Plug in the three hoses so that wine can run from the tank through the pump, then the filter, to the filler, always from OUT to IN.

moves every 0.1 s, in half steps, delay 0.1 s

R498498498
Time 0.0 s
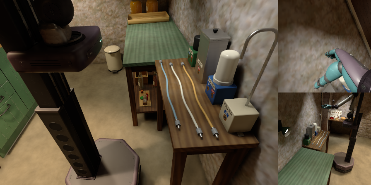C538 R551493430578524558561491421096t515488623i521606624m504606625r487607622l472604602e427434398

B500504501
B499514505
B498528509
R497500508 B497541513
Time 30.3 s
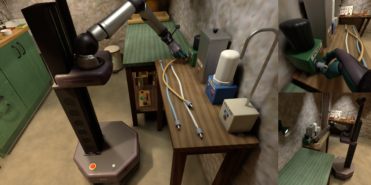C538 R572636524564577503504500400013t515534624i523564626m505560624r490540562l479539556e492542500

R515498507500518500500t505537481i497477491m500483492r500500497l500500498
R523498508500518500500t507541477i497475490m500479489l500500498
R527498509500518500500t507543475i497474489m500478488r500501497l500501498
R531498508502516500500i497473489l500501498
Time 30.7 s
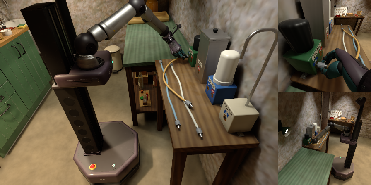C538 R573636525563578496494499400012t513535623i523564626m504561625r490540559l479539553e494548501

R533498508502514500500r500501498
R531498508502514498500m501477488r500501498l500501499
R529500509500516498500
R521500510500520500500
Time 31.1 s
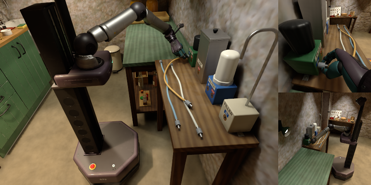C538 R575635526562578490485499401012t511537623i521565626m504563625r490542557l478541551e495555503

R521500510502520500500i498471488r499502499l500501500
R521500510502514498500
hold
R519500506
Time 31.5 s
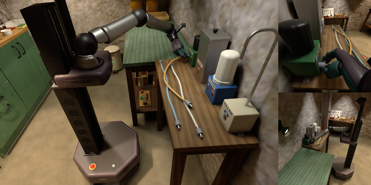C538 R575635526559579483473499404011t511540622i526566626m506566626r490543556l478542551e495563505

Rm499472486
hold
hold
R512500502
R506500501
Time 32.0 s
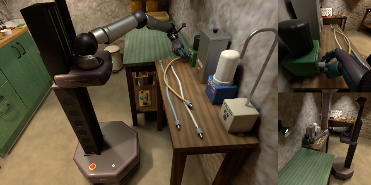C538 R575635527559579482472499404011t511540622i527566626m506566626r490543556l478542551e495563505

R498500500
R494498499
R494498499
R496498499500498500500
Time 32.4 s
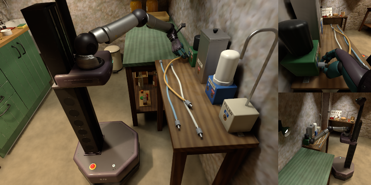C538 R575635526560578483473500404011t512539622i528565626m507565626r490543556l478542551e495559504

R496498499
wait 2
R498498500m498472486
R500498500t506528486i493479492m498479491r500499502l501499501
Rt504505497i496492496m499493496r500497506l501499503
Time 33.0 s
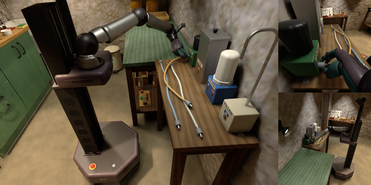C538 R575635526560578483474500404011t512539622i527565626m506565626r490543556l478542551e495559504

R496496499t503488502i497503499m501503499r500498508l501497506
R488484500t503485502i499504499m501505499r500499507l501498507
R478468498t503484502i498504499m501505499
R462454485t501493501i498502500r500500502l500500502
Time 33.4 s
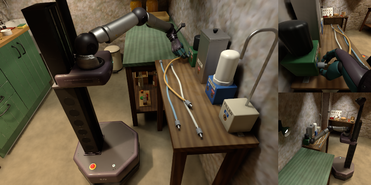C538 R574634526560578483474499403030t515525624i524569625m506571626r490541565l479539559e495557504

R451446467500504500500t500499500i499501500r500500501l500500501
R440450440498510500500i500499500m500499500e483402470
R432458416496516501500e484406465
R430468397496522501500i500499500e485414461
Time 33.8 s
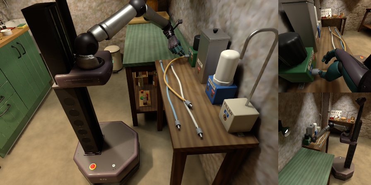C538 R565626519560578481471499404031t515524624i524569625m506570625r490541566l479539560e492542499

R430478387494526501500
R433484382494528501500
R435490378493530503500
R442492375493532503500
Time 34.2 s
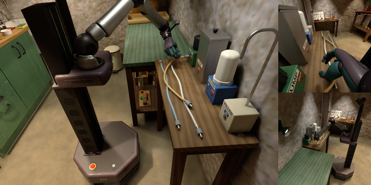C538 R555623501556577470458496410030t515524624i523569625m506570625r490541566l479539560e491530492

R448496372491534504500
R457498370491534504500
R463500369491534504500
R470502366493534505500
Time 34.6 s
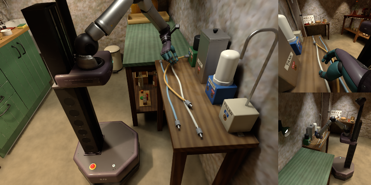C538 R547623480548577458442491419030t515524624i523569625m506570625r490541566l479539560e492525484

R476504365493534505500e517490454
R481506364493534505500
R483508365493532505500
R483508365495532505500
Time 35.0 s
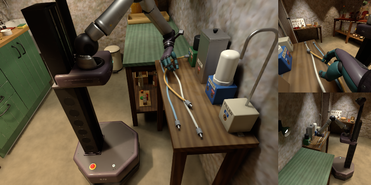C538 R544624459537576447429487431030t515524624i523569625m506570625r490541566l479539560e495524477

R483508363495532505500
R487508363495530505500
R491510364495528505500
R499514374497524506500
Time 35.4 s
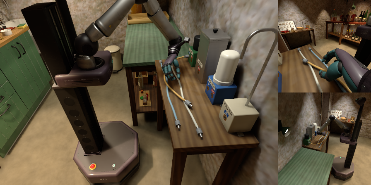C538 R541626437525575439419483444030t515524624i523569625m506570625r490541566l479539560e499524467

R509516384497522506500
R520520402
R531522418e528538471
R537522442500504500500
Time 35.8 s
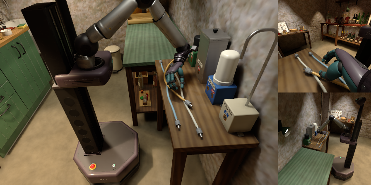C538 R544629420518575436414480453030t515524624i523569625m506570625r490541566l479539560e503529460

R536520460
R527514477
hold
hold
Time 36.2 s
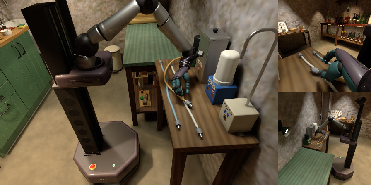C538 R549632415517575436414480453030t515524624i523569625m506570625r490541566l479539560e506534458

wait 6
R498498500
hold
hold
R507508483500504500500t500498500i500503500m500502500
R516518466500508500500
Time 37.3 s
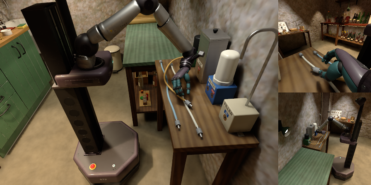C538 R549632415517575436414480454031t515524624i523570625m506570625r490541566l479539560e506534458

R520534459500510500500
R517542463500508500500
R511542474
R505534483
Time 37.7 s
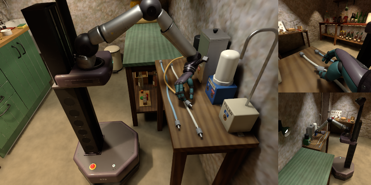C538 R552637409514575435412480458035t515522624i524572625m506572625r490541566l479539560e510541454

R501522492
R501512496
hold
hold
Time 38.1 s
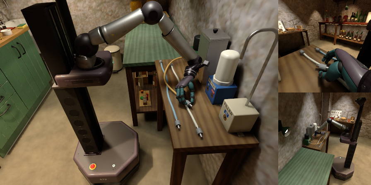C538 R553641408514575435412480458035t515522624i524572625m506572625r490541566l479539560e511544454

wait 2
Rt500505500i500496500m500496500
hold
Rt500505500i500496500m500496500
Rt500504500i500496500m500496500
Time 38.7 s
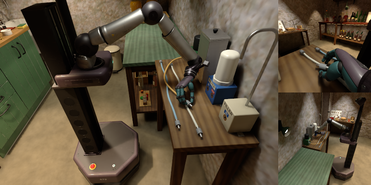C538 R553641408514575435412480458027t515526624i523569625m506568625r490541566l479539560e511544454

Rt500504500i500496500m500496500
Rt500504500i500496500m500496500
Rt500504500i500496500m500496500
Rt500499500i500496500m500501500
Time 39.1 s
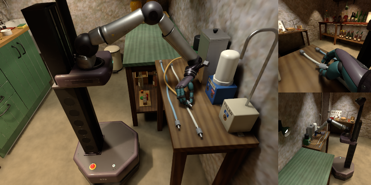C538 R553641408514575435412480458019t515530625i524564625m506564625r490541566l479539560e511544454

Ri500496500m500501500
Rt500502500i500500499m500499500
Rt501513497i499497499m500494498r500500499l500500499
Rt502518495i499495498m499492497r500500497l501500497
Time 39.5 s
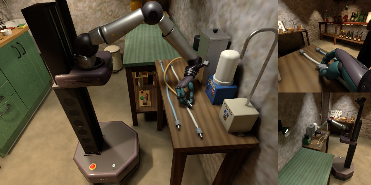C538 R553641408514575435412480458019t515529625i524562625m507564625r490541566l479539560e511544454

R498492500t501514496
R496478501t501515495i499493498m499492497r500500497l501501497
R495460505t501517494i499491497m500491496r500500497l501501497
R492440509m500490496
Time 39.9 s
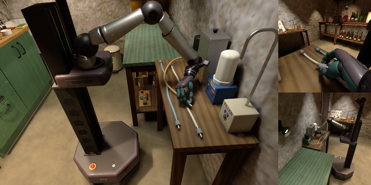C538 R552639408514575435412480458015t515532624i523562625m506564625r490541562l479539556e510542454

R491420515500492498500t501517494r500500497l500500498
R487400518503480496500t501518494l500500498e450406517
R484390530503468494500t501520493i498490497m500489496r500501497l500500498
R479390547503460494500t502522492i498489497m499488495l500501498
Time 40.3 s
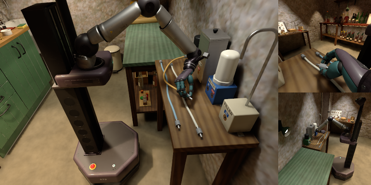C538 R552626411518575437414481453015t515532624i524562625m506563625r490541559l479540553e503528456

R477404567503456493500t502524490i498488496m499487494r500501498
R478426585505454493500r500501498
R478450596505454493500l500501499
R479472602505452495500
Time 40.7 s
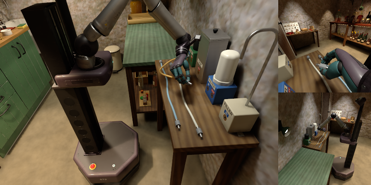C538 R549612422536575445427486433015t515532624i523561625m506563625r490542556l478541551e490513461

R481486604507452495500
R481494604507452495500
R483498603509452498500
R483502603509452498500
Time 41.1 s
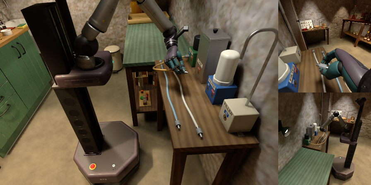C538 R547610439551576459447490416014t515532624i523561625m506563625r490542556l478542551e482506465

R489508604509452498500
R497520603509452498500
R511538596509452498500
R528560580511452498500
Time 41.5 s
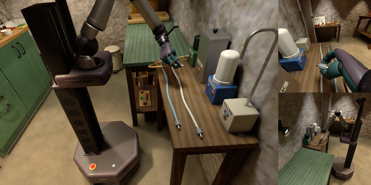C538 R546612456560576477471494405014t515532624i523561625m506563625r490542556l478542551e479505469

R546578561510454500500
R559586542508458499500
R569582525506466501500
R570570515506476501500e551556520
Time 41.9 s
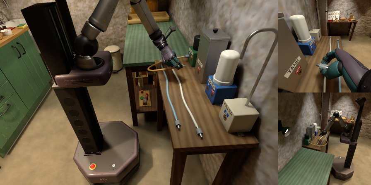C538 R554624467564577495495499400014t515532624i523561625m506563625r490542556l478542551e486512472

R568556509e546552515
R562542505
R553528502
R541518499
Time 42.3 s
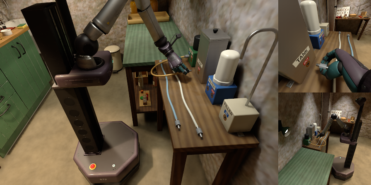C538 R565633469564577502502500400014t515533624i523561625m506563625r490542556l478542551e492519474

R529510499
hold
R507502497
hold
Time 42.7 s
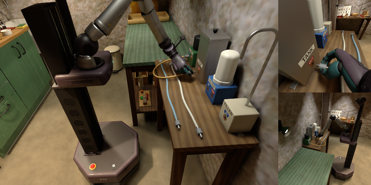C538 R570635469564577502503500400014t515533624i523561625m506563625r490542556l478542551e494522474

hold
hold
R506494501499504508500t502523491r500501500
R514492503499506516500
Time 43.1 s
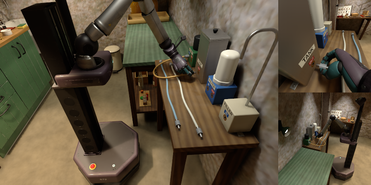C538 R570635469563577502502500400014t515533624i523561625m506563625r490542556l478542551e495522474

R520492502499506516500
R520494500
R518496499
R516498499
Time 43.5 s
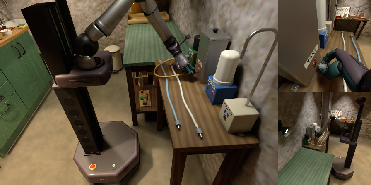C538 R573634470558582500500500400014t515533624i523561625m506563625r490543556l478542551e496523472

R513498498
hold
hold
R500498500
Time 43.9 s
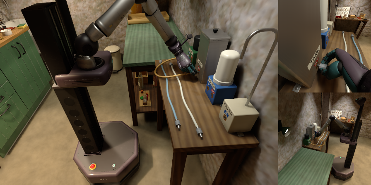C538 R575634470558582500500500400014t514533624i523561625m506563625r490543556l478542551e497524471

hold
hold
R506498501500504500500t505534484i497483493m499481490
R512498502500506500500t506540479i497480491m499478488
R516498503500508500500t507541478i497479491m500477487
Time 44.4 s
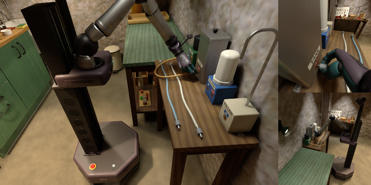C538 R575634470558582499498500400014t513533624i523560625m505563625r490543556l478542551e497524472

R518498503502508500500
R515498505
hold
hold
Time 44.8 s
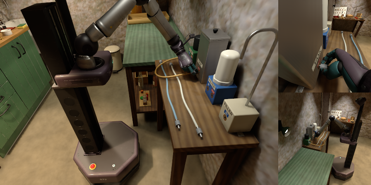C538 R577634470557582497494500400013t512534623i523560624m503563625r490543556l478542551e498526472

R506500501500500500500m502476486
hold
hold
hold
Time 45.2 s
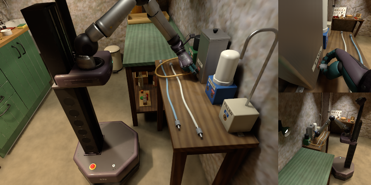C538 R577634470557582496494499400013t512534623i523559624m507564625r490543556l478542551e498526472

hold
R502498500t507530487i498486495m498482492
R500498500t502509498i499496499m499494498
Rt500499500i500501500m500501500
R498500500500498498500t500497500i500503500m501503500
R492502499501494494500t501494500i500505500m501505500
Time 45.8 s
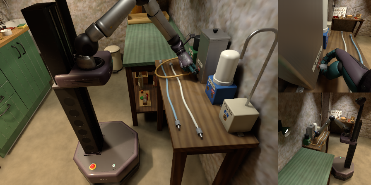C538 R577634470557582496494500400018t511531624i523562625m507566626r490543556l478542551e498526472

R483506495502486490500t503493500i500507500m500504499r500500503l500499501
R477508494500482488500t503495500i500508500r500499504l501498505
R477508492501480486500i500503501m499499500r500498507l500498504
R483506495t501500501i500500501l500499503
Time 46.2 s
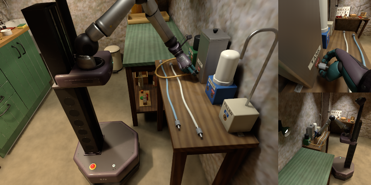C538 R575635470562578502503500400030t514525624i523570625m507570625r490542560l478540555e496524473

R489504496501492494500m500498500r499500503l501498503
R494502497r500500502l501499503
Rt501501500r500500502
hold
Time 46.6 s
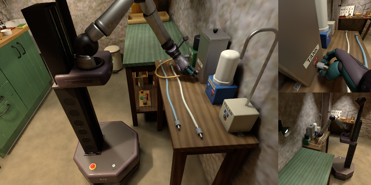C538 R574636469564577504506500400027t515526625i523568626m507568625r490541565l479538558e496523474

Rr500499501l500500501
Rt500505500i500494500m500495500r500499501l500501502
Rt500505500
Rt500505500i500494500m500495500
Rt500502500i500499500m500495500
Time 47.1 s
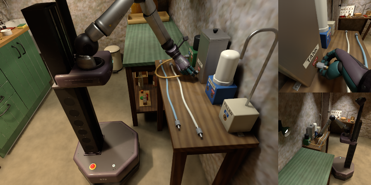C538 R574636469564577504506500400019t515530625i524564626m507563625r490540566l479539560e496523474

Rt500500499m500495500
Rm500495500
Rt502519494i499489496m499493496r500500499l500500499
Rt504533488i498482494m499487493r500500497l501500497
R500498500t504535485i497481493m499486492
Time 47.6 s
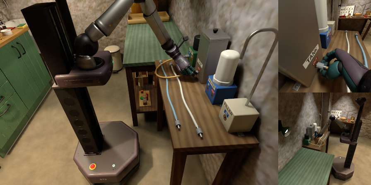C538 R574636469564577504506500400015t515531624i524562625m506559625r490540565l479539559e496523474

R504496501500504500500t504535484i496480492m499487493r500500497l501500497
R508496501500510500500t505539480i496477491m499484491r500500497l501500497
R511496504500514500500t506542476i496475489m499481489r500500497
R515496505500516500500t507544475i495473489m500480489r500500497l500500498
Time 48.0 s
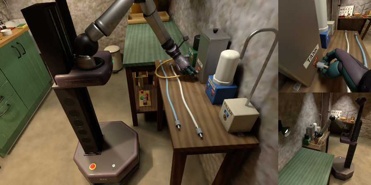C538 R574636469564577502503500400012t515533624i525563626m505558624r490540561l479539555e496524474

R523496508500514500500r500500497l500500498
R529496507500514500500m499479489l500500498
R531498510500512500500t509545474r500501498l500501498
R533498510500510500500
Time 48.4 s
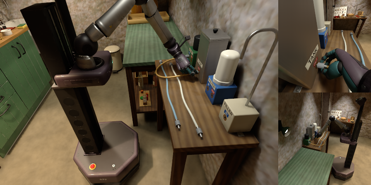C538 R575636469563578496493500400011t511534623i528560625m504558624r491540558l479539553e498527474

R528498511500512502500
R524498513502514500500i491475489m501478488r499501499l500501499
R522498512502516500500
R522498514502516500500
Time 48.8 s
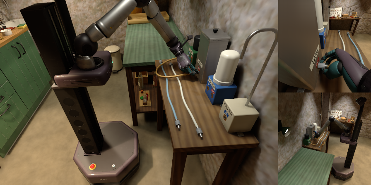C538 R576635470562578490485499401010t509535623i527561626m504559625r490541557l479541552e500530475

Ri492473488m500476487r500502499l500501499
hold
hold
hold
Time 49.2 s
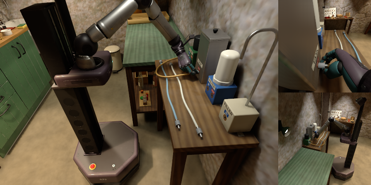C538 R576635471560579485477499403010t509537623i527562626m505561626r490543556l478542551e501532475

hold
R513498505
R506498503
R500498500
R494498497
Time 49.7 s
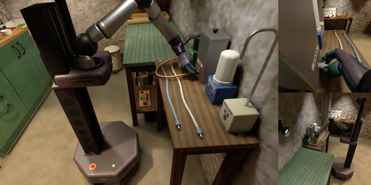C538 R576635470560578486478499403010t509537623i527562626m505561626r490543556l478542550e500531475

R494498499
hold
R496498499
hold
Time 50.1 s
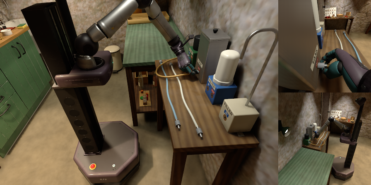C538 R576635470561578487479500402010t510536623i527562626m506561626r490543556l478542550e500530475

hold
R498498500t510539479i492475490m499477488r500500501l500500501
R500498498t507520491i495488495m500490494r500498503l501498502
Rt505496500i495503499m500505499r500499505l501497505
R498494500t504487501i495510499m500511499r500499505l501498507
R489482502t505485501i497510499m500511499r500499504l500499506
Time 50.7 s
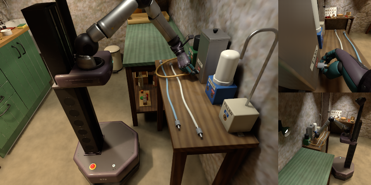C538 R576635470561578487479500402015t512534623i526564626m506563625r490541560l479539554e500530475

R479470502500496500500t503487501i498508499m500508500r500500502
R471462505498482500500t501496500i499503500m500502500r500500502l500500502
R464464508496468499500i500500501r500500502
R462468509494456499500r500500502e455442502
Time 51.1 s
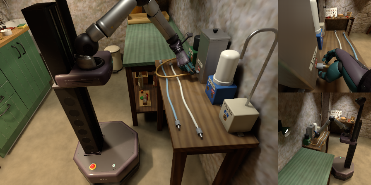C538 R573631471562578489484499401037t516521624i523573625m506572625r490541563l478539559e496524474

R459476511494452499500t499501500i500499500r500500502e455446504
R461482511496450499500i500499500
R461486511496450499500r500499501
R463488513496450499500
